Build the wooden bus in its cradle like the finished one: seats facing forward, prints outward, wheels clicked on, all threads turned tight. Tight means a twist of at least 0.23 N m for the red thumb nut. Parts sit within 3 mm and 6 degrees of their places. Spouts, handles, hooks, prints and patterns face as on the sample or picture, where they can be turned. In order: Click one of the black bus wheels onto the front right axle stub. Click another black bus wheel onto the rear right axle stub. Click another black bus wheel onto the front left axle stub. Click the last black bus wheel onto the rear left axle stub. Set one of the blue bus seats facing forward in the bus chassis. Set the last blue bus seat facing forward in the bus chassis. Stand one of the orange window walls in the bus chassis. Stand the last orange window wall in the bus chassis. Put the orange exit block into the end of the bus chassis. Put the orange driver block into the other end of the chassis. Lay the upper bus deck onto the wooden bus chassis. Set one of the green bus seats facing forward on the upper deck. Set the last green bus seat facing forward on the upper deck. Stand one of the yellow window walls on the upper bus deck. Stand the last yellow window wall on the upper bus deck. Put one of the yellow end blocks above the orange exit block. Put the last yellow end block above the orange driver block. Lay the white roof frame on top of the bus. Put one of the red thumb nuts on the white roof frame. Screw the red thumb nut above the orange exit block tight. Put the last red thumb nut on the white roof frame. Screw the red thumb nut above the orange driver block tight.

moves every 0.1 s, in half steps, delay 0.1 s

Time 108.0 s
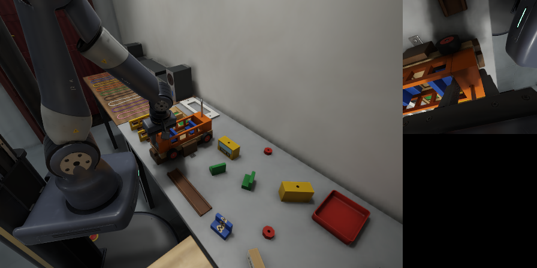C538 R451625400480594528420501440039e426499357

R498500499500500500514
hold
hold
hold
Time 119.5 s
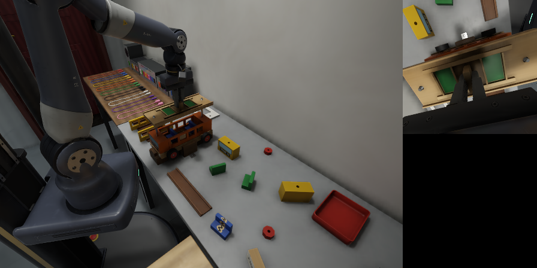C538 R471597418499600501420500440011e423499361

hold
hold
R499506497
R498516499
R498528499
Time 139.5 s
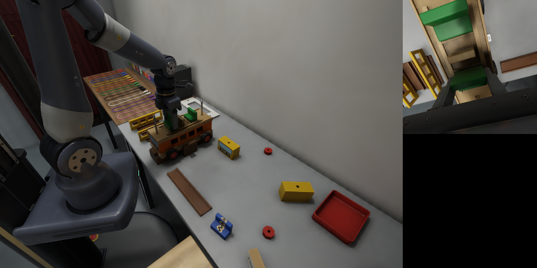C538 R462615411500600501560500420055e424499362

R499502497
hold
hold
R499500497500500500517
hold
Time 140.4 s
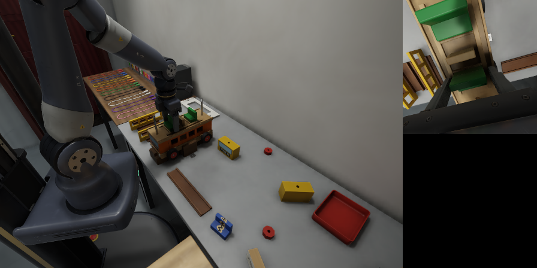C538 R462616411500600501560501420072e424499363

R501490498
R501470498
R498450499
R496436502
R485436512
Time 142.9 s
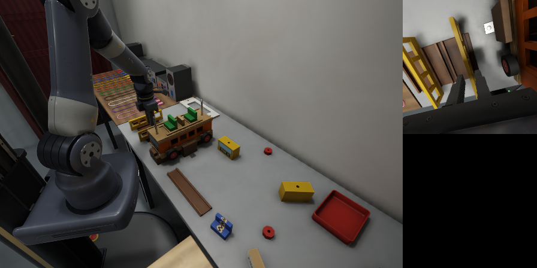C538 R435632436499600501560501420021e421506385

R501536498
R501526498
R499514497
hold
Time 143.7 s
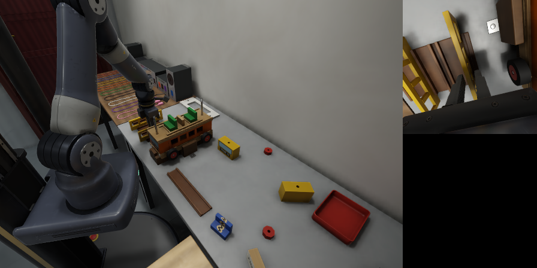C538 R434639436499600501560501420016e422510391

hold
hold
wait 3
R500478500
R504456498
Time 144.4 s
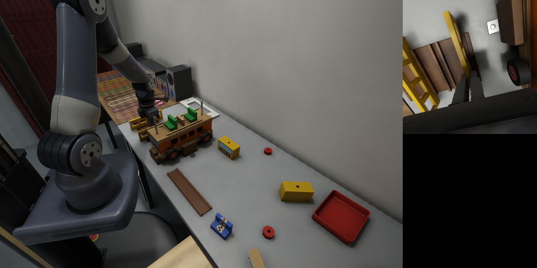C538 R435639436499600501560501420007e422510391

R515434491
R530418484
R544410476
R555412471
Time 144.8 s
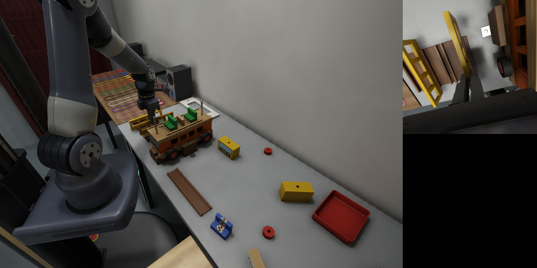C538 R439623434499600501561502420007e421503376

R563416469
R570422467
R570438467498502499500
R564458468
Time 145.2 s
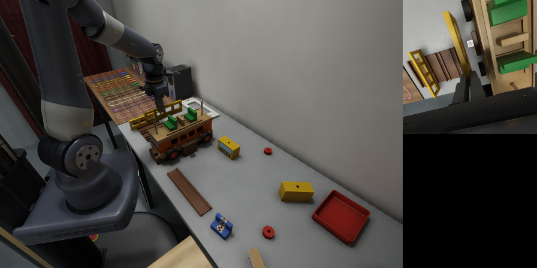C538 R451608428499600501561502420007e421500367

R543490478
R525514488
R509516494
hold
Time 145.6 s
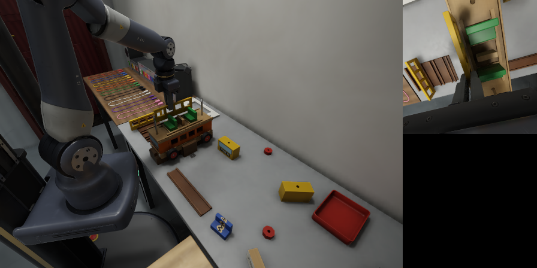C538 R461604423499600501560501420007e422499364

hold
hold
R500506500
R500514500
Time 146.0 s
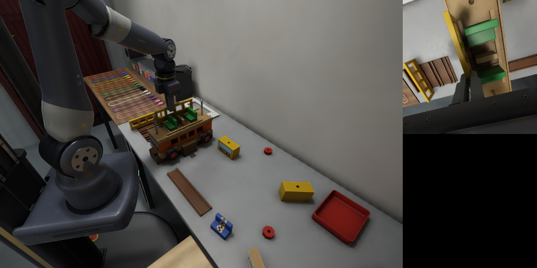C538 R461605423500600501560501420007e423500365

R499516497
R499514497
R499510497
hold
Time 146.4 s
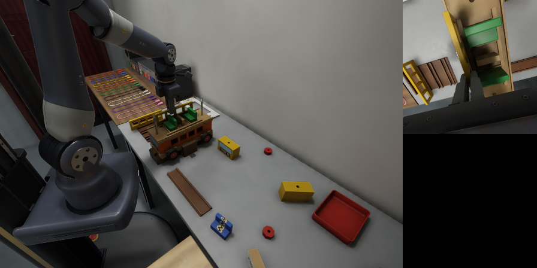C538 R461608423500600501560501420007e424500366

hold
R501498498
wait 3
R498500499500500500515
hold
hold
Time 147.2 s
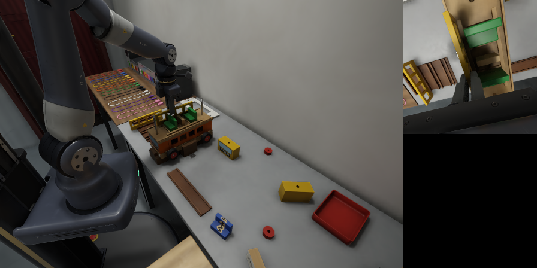C538 R461608423500600501560501420012e424500367

hold
R499498497
R499484497
R499466497
R493458503
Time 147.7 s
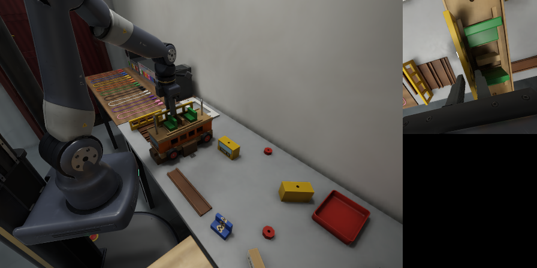C538 R461607423500600500560501420022e424500366

R482460512
R460476531
R434498550
R422520561
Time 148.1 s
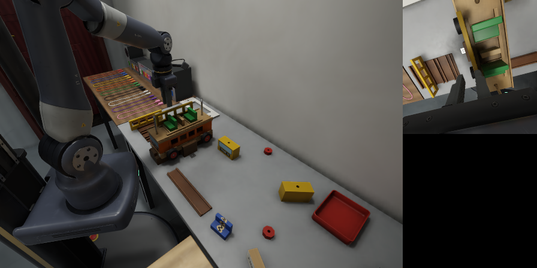C538 R457600427500600501560501420022e420499364

R419532562
R421540563
R422544561
R424550558
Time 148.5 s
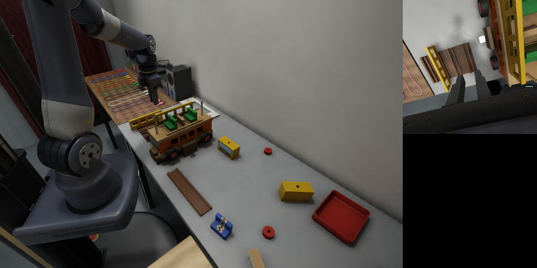C538 R439606440500600500560500420022e418501373

R428554556
R435558553
R443562544
R459556530
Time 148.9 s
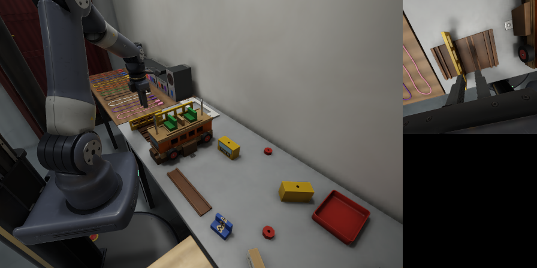C538 R424618453500600500560500420022e415507387

R477544516503500499500
R491526506
hold
R501500498
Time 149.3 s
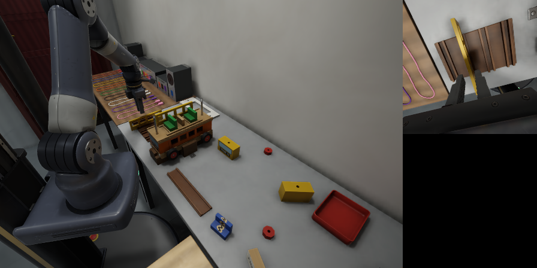C538 R418627458500600501560500420022e413512396

hold
hold
R501508498
R501518498
R501530498
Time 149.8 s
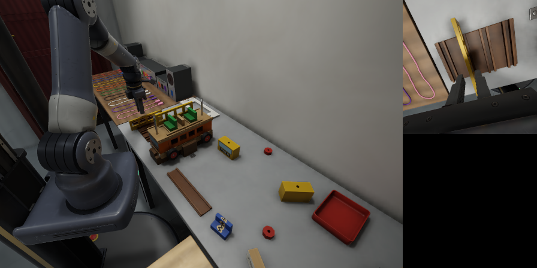C538 R418628458500600501560501420022e413512396

R501540498
R501540498
R501530498
R501516498
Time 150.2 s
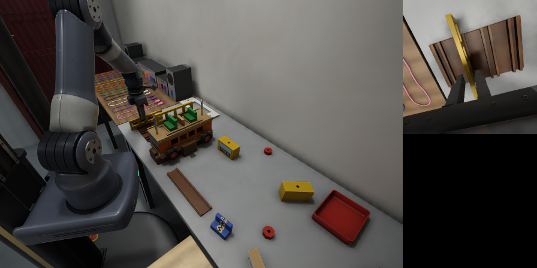C538 R418637458500600501560501420022e414516401

hold
hold
R499500497500498500478
hold
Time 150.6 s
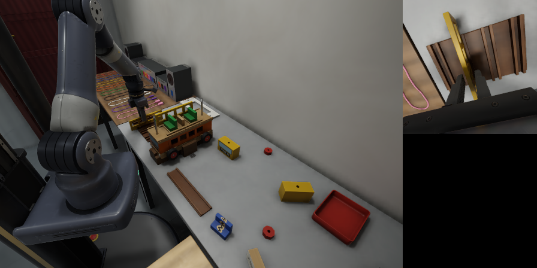C538 R418638458500600501560501420022e414517402

hold
R500498500
hold
hold
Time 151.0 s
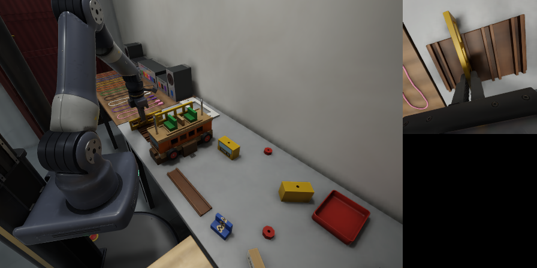C538 R418638458500600501560501420007e414517402

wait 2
R501480498
R503458495
R515438484
R529426471
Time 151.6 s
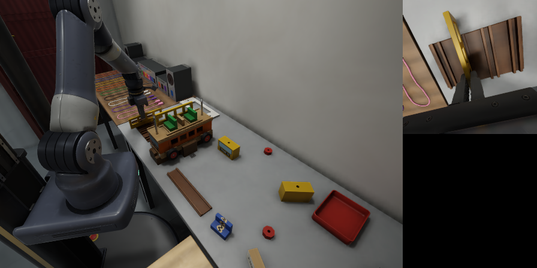C538 R418634458500600501560501420007e414515399

R542418461
R549418453
R552418450
R553422448
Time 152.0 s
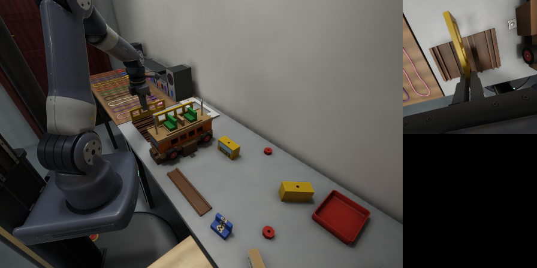C538 R426618450500600501560501420007e416506385

R557426446
R559428446
R560430444
R561432442
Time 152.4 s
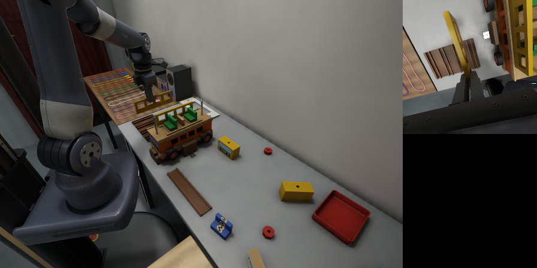C538 R438601439500600501561501421007e417500369

R564436439
R566442438
R570450436
R572460433
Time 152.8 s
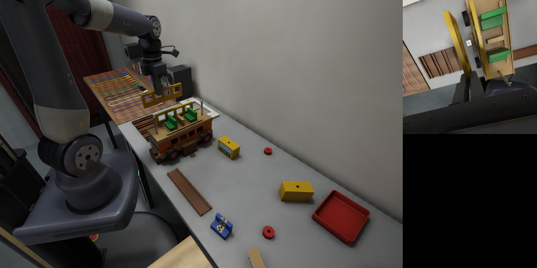C538 R452588426500600501561501421007e416497357

R570478433
R568500437
R557532449
R542560461500502500500
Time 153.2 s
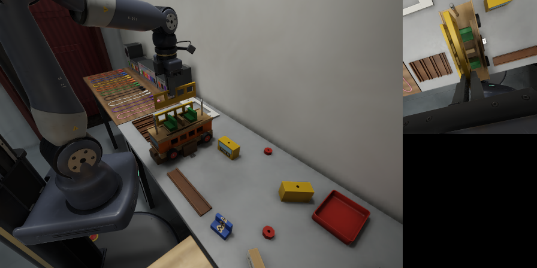C538 R467583412500600501561501421007e415497352

R525580476
R512584489
R503570495
R499548497
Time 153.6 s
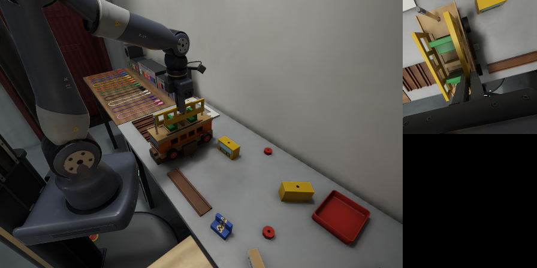C538 R474598407500600501560501420007e421498356

R498524499
hold
hold
hold
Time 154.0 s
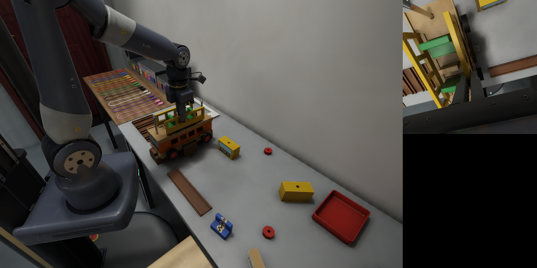C538 R474605407500600501560501420007e424499358

R501504498
R500512500
R498516499
R498514499
R499508497
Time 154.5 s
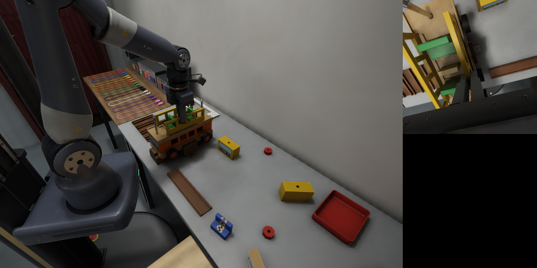C538 R474607407500600501560501420007e425499359

hold
hold
hold
R498500499498500499515
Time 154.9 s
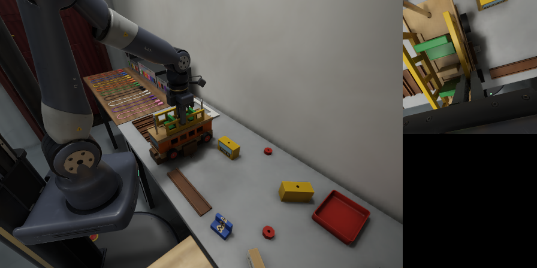C538 R474608407500600501560501420007e425499360

hold
hold
R501498498
R501488498
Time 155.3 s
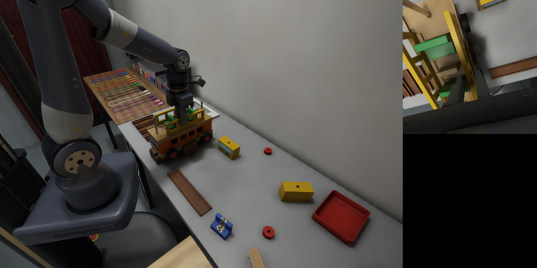C538 R473609407500600501560500420022e425499360

R499468497
R510456492502502501500
R528460482502506501500
R552474467500512500531
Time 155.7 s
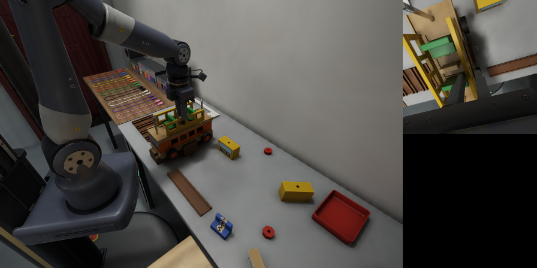C538 R475602406500600501559501419022e423498358

R578488453500516500500
R593502446500518500500
R598510442500518500500
R596514441498520499500
